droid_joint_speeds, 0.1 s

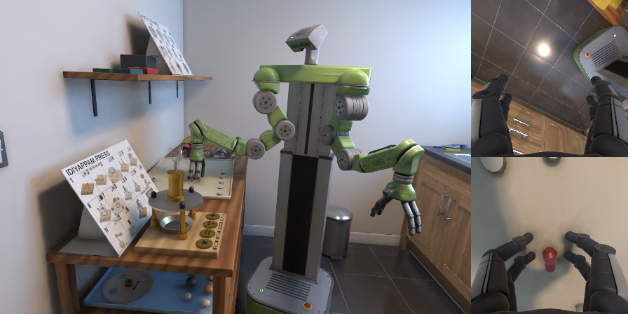R joints 64 -38 79 73 117 151 38, 224 -492 877, 0 0 -100, 96 26 0, 50, tips 18 -33 147, 18 33 147, -18 33 146, -18 -33 146. L joints 37 -34 85 66 69 -158 84, 357 410 908, 0 0 -100, -61 -79 0, 126, tips 18 74 147, 18 -74 146, -18 -74 147, -18 74 147. Torso joints 687. Base. Camera 1454 271 1378, -88 -39 -26, -42 91 4

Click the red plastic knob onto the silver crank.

[0.00, 0.00, 0.00, 0.00, 0.00, 0.00, 0.00, 0.66, 0.000, 0.045, 0.000, 0.000, -0.054, 0.000, 0.000, -0.041, 0.000, 0.000, 0.041, 0.000, 0.00, 0.00, 0.00, 0.00, 0.00, 0.00, 0.00, 0.00, 0.000, 0.000, 0.000, 0.000, 0.000, 0.000, 0.000, 0.000, 0.000, 0.000, 0.000, 0.000, 0.000, 0.000, 0.000, 0.00]
